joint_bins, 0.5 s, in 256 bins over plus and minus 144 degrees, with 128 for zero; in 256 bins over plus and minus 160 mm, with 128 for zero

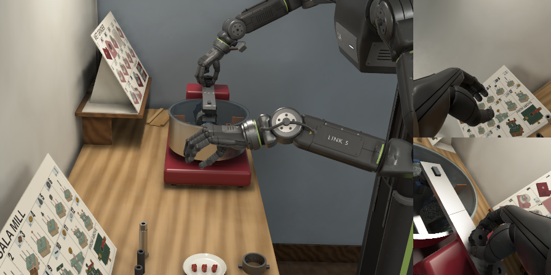R joints 20 81 -46 100 82 -31 -10, 452 -407 245, -2 -2 -100, 91 41 -2, 23, tips 13 23 104, 21 59 105, 6 57 105, -8 34 51, -17 34 46. L joints -14 39 -1 121 3 -34 36, 501 310 303, 58 0 -82, -82 0 -58, 22, tips 12 -22 104, 18 -57 106, 3 -57 106, -11 -58 102, -23 -59 92. Torso joints 925. Base. Camera 528 1307 795, -4 -91 -40, -100 3 5

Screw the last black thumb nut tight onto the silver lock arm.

126 118 134 136 91 92 193 26 128 129 127 128 128 128 128 128 128 128 129 126 128 129 127 128 128 128 128 128 128 128 71 128 128 128 128 128 128 128 128 128 128 128 128 128 128 128 128 128 128 128
